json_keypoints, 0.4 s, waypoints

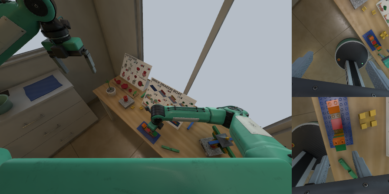R 392 -63 177, 0 -1 -100, 74 -67 1, 48. L 491 287 577, 0 0 -100, 0 -100 0, 110. Base. Camera 133 2 826, 64 0 -77, 0 -100 0
{"right": {"points": [391.5, -61.6, 297.1, 366.8, -39.6, 176.9, 417.1, -85.4, 177.4]}, "left": {"points": [491.1, 287.2, 697.3, 490.9, 222.0, 577.4, 490.8, 352.0, 577.2]}, "base": [0.0, 0.0, 0.000]}

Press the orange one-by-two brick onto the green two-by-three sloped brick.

{"right": {"points": [365.6, -90.3, 343.3, 340.6, -68.6, 223.1, 390.9, -114.4, 223.6]}, "left": {"points": [490.6, 286.0, 697.8, 490.4, 220.9, 577.8, 490.4, 350.9, 577.7]}, "base": [0.1, 0.1, 0.000]}
